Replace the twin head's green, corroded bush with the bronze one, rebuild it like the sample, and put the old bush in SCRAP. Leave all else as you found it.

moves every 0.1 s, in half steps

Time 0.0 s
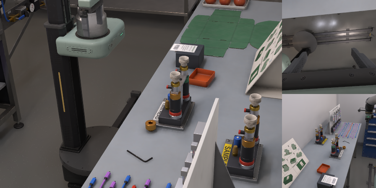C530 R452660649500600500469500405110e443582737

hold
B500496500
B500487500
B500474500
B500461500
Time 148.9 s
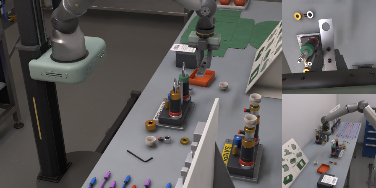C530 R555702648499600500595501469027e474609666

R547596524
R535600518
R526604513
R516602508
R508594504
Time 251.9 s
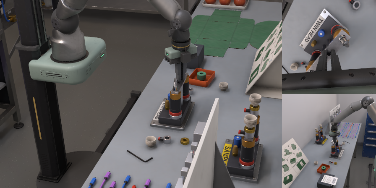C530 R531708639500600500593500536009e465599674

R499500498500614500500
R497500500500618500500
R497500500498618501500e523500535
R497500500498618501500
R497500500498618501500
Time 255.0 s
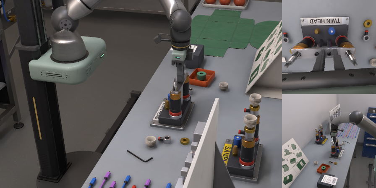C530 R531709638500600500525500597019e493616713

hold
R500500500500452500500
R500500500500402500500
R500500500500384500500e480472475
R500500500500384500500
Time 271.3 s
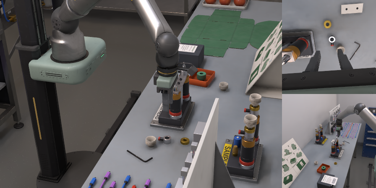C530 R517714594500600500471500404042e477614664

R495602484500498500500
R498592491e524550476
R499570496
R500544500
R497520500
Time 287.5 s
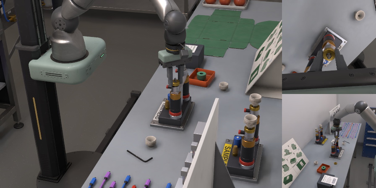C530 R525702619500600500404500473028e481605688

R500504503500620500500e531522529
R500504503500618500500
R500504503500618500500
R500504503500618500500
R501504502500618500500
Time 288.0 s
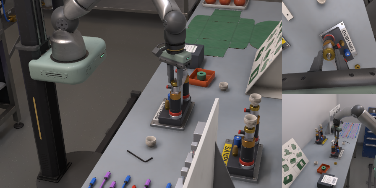C530 R525702619500600500434500575028e488611695

R501502502500620500500e531534526
R501502502500620500500
R501502502500612500500
R501502502500584500500
R501502502500552500512
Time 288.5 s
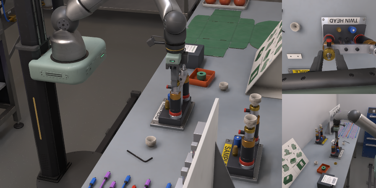C530 R525702619500600500528500596028e494618701

R501502502500524500500
hold
R499500498
R499500498500500500500
hold
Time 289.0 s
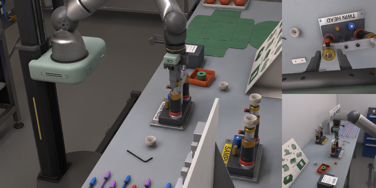C530 R525703619500600500538500592040e495619701

hold
R500500500500450500500e493490495
R500500500500402500500
R500500500500386500500
R500500500500382500500
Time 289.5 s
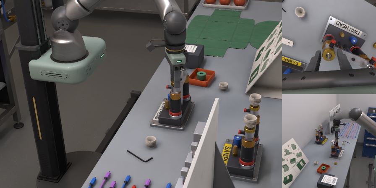C530 R525703619500600500470500595040e491615698

R500500500500382500500e475474479
R500498500500384500500
R501500502500384500500
R500500500500382500500
R500500500501382502500
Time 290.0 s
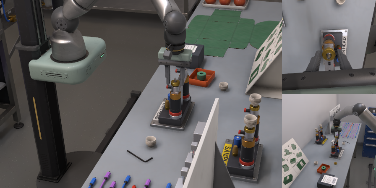C530 R525703620500600500401500515040e484607692

R500500500501384502500e479486476
R499500498500384500500
R500500500500384500500
R500498500500384500500
R500500500500384500500
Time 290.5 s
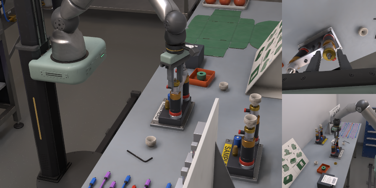C530 R525703619500600500443500418040e477603685

R500500500500384500500e480490478
R500500500500384500500
R500500500500382500500
R500500500501382502500
R500500500501384502500
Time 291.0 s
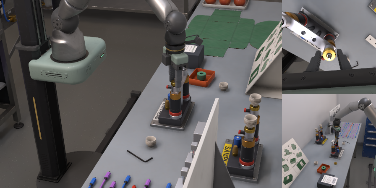C530 R525703619499600500549500413040e471601678

R500500500500384500500
R500498500500384500500e480496480
R500500500500388500500
R500500500502418499500
R499500498502450499460
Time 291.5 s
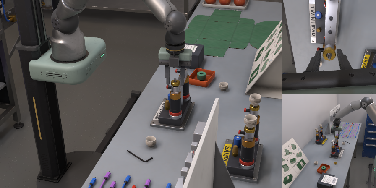C530 R525702619500600500599500487038e466600671

R501500502500476500500
hold
hold
R500502500500510500500
R500502500500550500500
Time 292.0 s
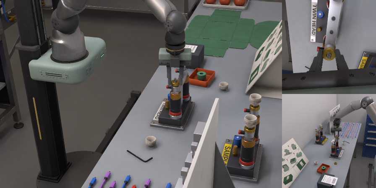C530 R525702619500600500599500486029e465600671

R500502500500594500500
R500502500500614500500e525502529
R500502500500616500500
R500502500500616500500
R500502500500616500500
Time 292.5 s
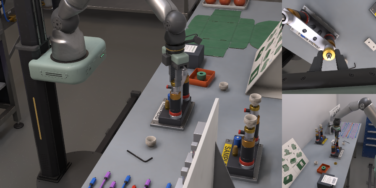C530 R525703619500600500535500406029e471600677

R500502500500618500500
R500502500500618500500
R500502500500616500500e528512529
R500502500500616500500
R500502500500616500500
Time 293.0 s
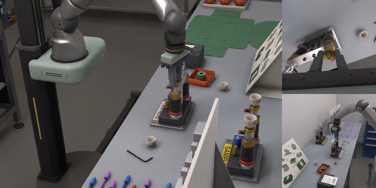C530 R525703619500600500432500427029e477603684

R500502500500618500500
R500502500500618500500
R500502500500616500500
R500502500500616500500e529522528
R500502500500616500500
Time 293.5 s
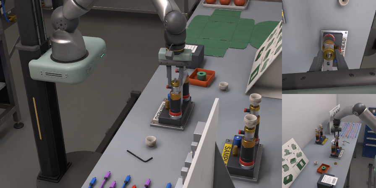C530 R525703619500600500404500529029e484607691

R500502500500618500500
R500502500500618500500
R500502500500616500500e527528525
R500502500500616500500
R498502501500618500500
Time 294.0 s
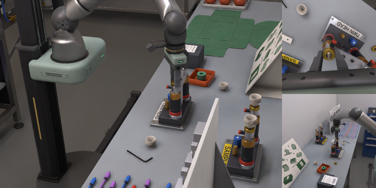C530 R525703619500600500484500599029e491614698

R498502501500612500500
R500502500500582500500e521526517
R500502500500550500511
R500502500500524500500
hold
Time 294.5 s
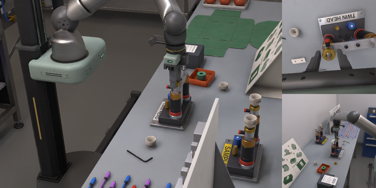C530 R525703619500600500538500592040e495619701

R498500501
hold
hold
hold
R500500500500450500500
R500500500500402500500
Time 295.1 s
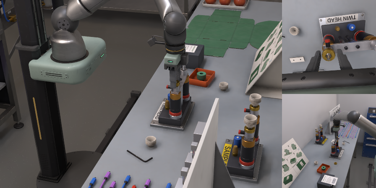C530 R525703620500600500524500597040e494618701

R499500498500384500500
R500500500500384500500e477474480
R502498499500384500500
R500500500500384500500
R500500500500384500500
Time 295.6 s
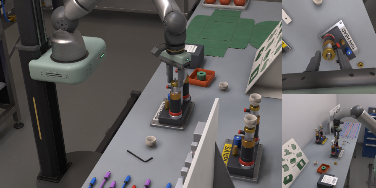C530 R525703619500600500424500565040e487610694

R500500500500382500500
R500500500500382500500e478482479
R500500500500384500500
R500500500500384500500
R499498498500384500500
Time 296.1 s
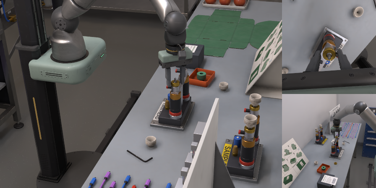C530 R525703619500600500408500461040e480605688

R500498500500382500500
R501500502500382500500
R500500500500384500500
R500500500500384500500e481492479
R500500500500384500500
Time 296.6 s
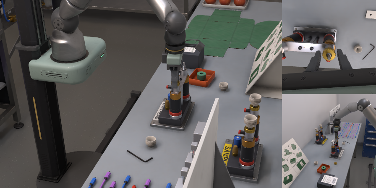C530 R525703619500600500495500400040e474601680

R500502500500384500500
R499500498500384500500
R500500500500384500500
R501500502500384500500
R500500500500388500500
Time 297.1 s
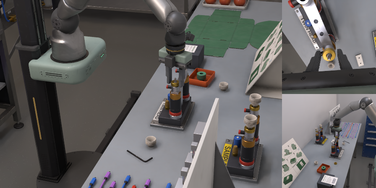C530 R525703619500600500587500451040e467600673

R500500500500416500500e489498489
R500500500500450500460
R501500502500478500500
R499500498500494500500
hold
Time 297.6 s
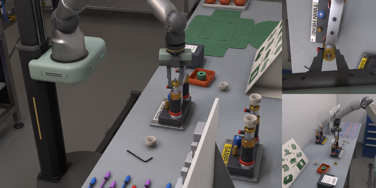C530 R525703620500600500600500493029e466600671

R499500498500508500500
R499500498500550500500
R499500498500594500500
R499500498500614500500
R499500498500618500500
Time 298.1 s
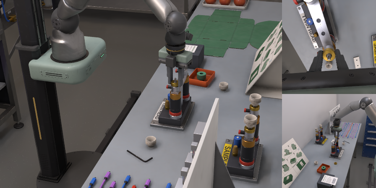C530 R525703620500600500580500440029e468600674

R499500498500620500500
R497500500500620500500e525506531
R497500500500618500500
R497500500498618501500
R497500500498618501500
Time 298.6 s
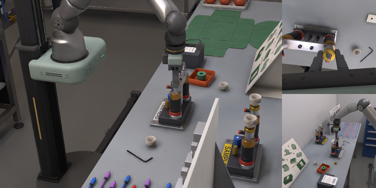C530 R525703619500600500480500402029e475602681

R498500501500618500500
R497500502500618500500
R497500502501616502500
R497500502501616502500e531518529
R498500504500618500500
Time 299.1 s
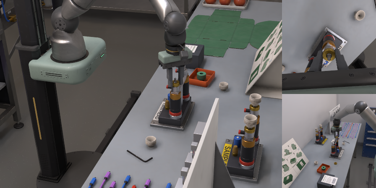C530 R525703619500600500403500474029e481605688

R500500503500618500500
R500500503501618502500
R500500503500616500500
R500500503500616500500e527526527
R500500503500616500500
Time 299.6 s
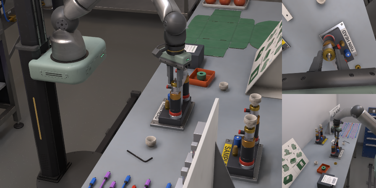C530 R525703619500600500434500575029e488611695

R501500502500616500500
R501500502500618500500e527532522
R501500502500612500500
R501500502500582500500
R503500500500550500510
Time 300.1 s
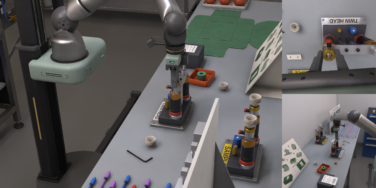C530 R525703619500600500528500596029e495619701

R503500500500524500500
hold
hold
hold
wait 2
R500500500500450500500
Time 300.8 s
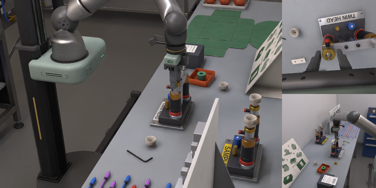C530 R525703619500600500538500592039e495619701

R500500500500402500500e482476486
R497500500500386500500
R500500500500384500500
R500500500502382499500e475474479
R500500500500382500500
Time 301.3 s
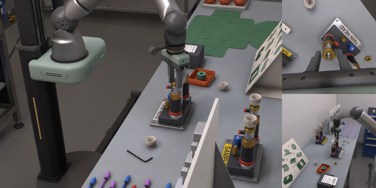C530 R525703619500600500440500580039e489612696

R500500500500384500500
R500498500500384500500
R500500500500382500500
R500500500500382500500
R500498500500384500500e479486476
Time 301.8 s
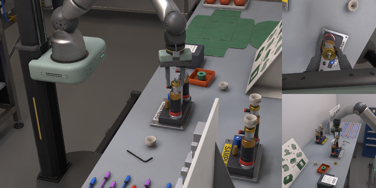C530 R525703619500600500402500481039e481606689

R500498500501384502500
R501500502500384500500
R499500498500384500500
R500500500500382500500
R501502502500384500500
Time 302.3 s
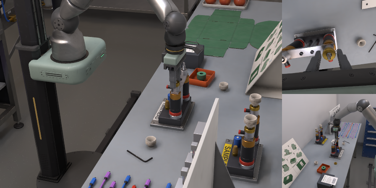C530 R525703619500600500473500404039e475602682

R500500500500384500500e481492479
R499500498500384500500
R500500500500384500500
R498500501500390500500
R500498500500418500500
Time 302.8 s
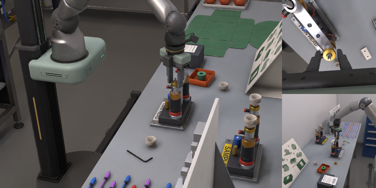C530 R525703620500600500573500432039e469600675

R502500499500450500460
R500500500500476500500
hold
hold
R500500500500510500500
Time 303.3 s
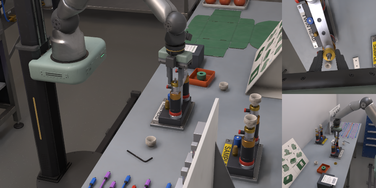C530 R525703619500600500587500451029e468600673

R500500500500550500500
R500500500500594500500
R500500500500614500500e525506529
R498500501500616500500
R498500501500616500500
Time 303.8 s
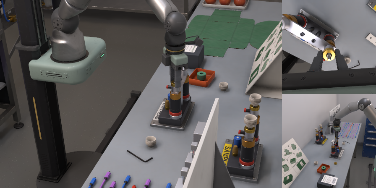C530 R525703619500600500524500403029e472601679

R498502501500616500500
R498502501500616500500
R498500501500618500500e528512529
R498500501500618500500
R498500501500616500500
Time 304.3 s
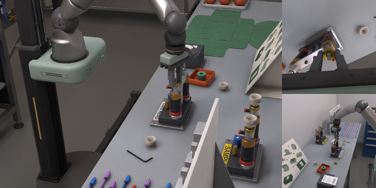C530 R525703619500600500424500435029e479604686

R498500501500616500500
R498500501500616500500
R500500503500618500500e529522528
R500500503500618500500
R500500503500616500500
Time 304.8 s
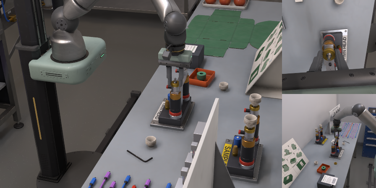C530 R525703619500600500408500540029e486609693

R500500503500616500500
R501500502500618500500e529528523
R499502498500618500500
R497502500500618500500
R497502500500614500500e525532521
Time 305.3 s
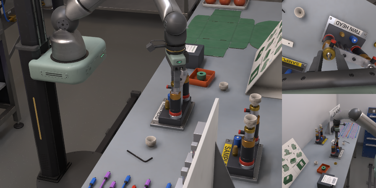C530 R525703619500600500494500600030e493616699

R500502500500586500500
R500502500500552500513
R498502501500526500500
hold
R500500500
